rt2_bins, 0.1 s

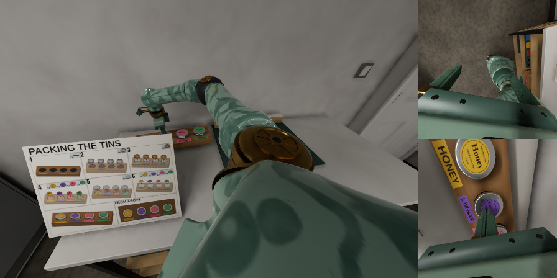R 523 -568 89, 6 -14 -99, 56 -81 15, 0. L 360 309 329, 0 0 -100, 0 -100 0, 110. Base. Head -70 39. Camera 86 -81 534, 27 -73 -63, -94 -34 0

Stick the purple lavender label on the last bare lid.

0 128 128 127 134 131 128 255 128 128 128 128 128 128 0 128 128 128 128 128
